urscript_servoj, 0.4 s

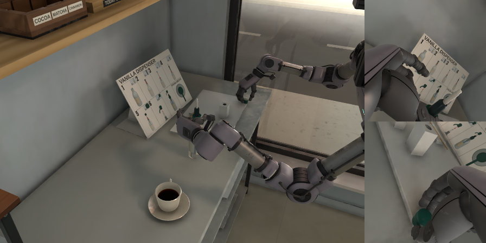R joints 7 48 95 67 -69 -33, 490 -463 814, 0 0 -100, 82 57 0, 32, tips 15 24 124, 23 71 125, 5 70 126, -11 40 66, -27 37 60. L joints 30 3 96 63 -66 39, 641 80 1032, 0 -98 -17, -100 0 0, 50, tips 15 -1 125, 24 -89 126, 5 -44 74, -11 -40 66, -27 -38 59. Torso joints 400. Base. Camera 389 1059 1694, 24 -79 -57, -96 -29 0
servoj([0.1174, 0.8291, 1.6639, 1.1770, -1.1989, -0.5704]) # right
rq_move(170) # right
set_thumb([0.015, 0.024, 0.124]) # right
set_index([0.023, 0.071, 0.125]) # right
set_middle([0.005, 0.070, 0.126]) # right
set_ring([-0.011, 0.040, 0.066]) # right
set_little([-0.027, 0.037, 0.060]) # right
servoj([0.5186, 0.0560, 1.6749, 1.0958, -1.1449, 0.6796]) # left
rq_move(121) # left
set_thumb([0.015, -0.001, 0.125]) # left
set_index([0.024, -0.089, 0.126]) # left
set_middle([0.005, -0.044, 0.074]) # left
set_ring([-0.011, -0.040, 0.066]) # left
set_little([-0.027, -0.038, 0.059]) # left
set_torso([0.400])
set_base([0.000, 0.000, 0.0000])

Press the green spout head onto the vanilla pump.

rq_move(194) # right
set_thumb([0.015, 0.025, 0.124]) # right
set_index([0.022, 0.063, 0.125]) # right
set_middle([0.005, 0.067, 0.125]) # right
set_little([-0.027, 0.038, 0.060]) # right
servoj([0.5215, -0.0740, 1.6711, 0.9711, -1.1558, 0.6710]) # left
rq_move(178) # left
set_thumb([0.015, -0.015, 0.125]) # left
set_index([0.023, -0.073, 0.126]) # left
set_middle([0.005, -0.043, 0.075]) # left
set_little([-0.027, -0.038, 0.060]) # left
set_base([0.000, 0.000, -0.0002])
